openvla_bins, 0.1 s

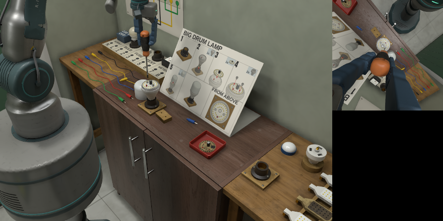R -91 -265 1258, 2 81 59, -95 -18 27, 31. Base. Camera 863, -4 -79 -62

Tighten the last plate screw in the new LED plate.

129 130 123 127 92 101 61 128 128 128
